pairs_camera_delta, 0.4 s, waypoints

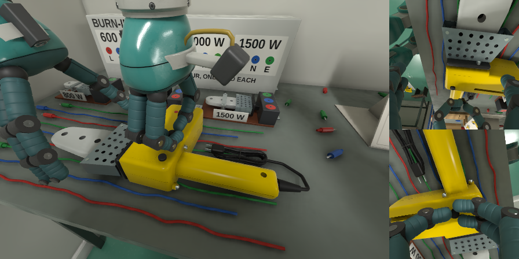R -29 9 227, 2 73 68, -49 60 -63, 4, tips 0 -12 130, 12 6 130, -12 12 131. L -142 -2 216, 41 76 51, 20 -62 76, 126, tips 0 75 145, 12 -74 147, -12 -74 147. Base. Head 14 40. Camera 248, 0 -77 -64

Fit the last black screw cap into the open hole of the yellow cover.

R: position x=+32 y=+15 z=-17 rotation rx=-0.9 ry=-19.9 rz=-16.8 grip=-4 thumb thumb_x=+0 thumb_y=+3 thumb_z=-2 index index_x=+0 index_y=+0 index_z=-1 middle middle_x=+0 middle_y=-5 middle_z=-2 | L: position x=+0 y=+0 z=+0 thumb thumb_x=+0 thumb_y=-1 thumb_z=+1 index index_x=+0 index_y=+0 index_z=+0 middle middle_x=+0 middle_y=+0 middle_z=+0 | base forward=+0 left=+0 turn_left=+0.0
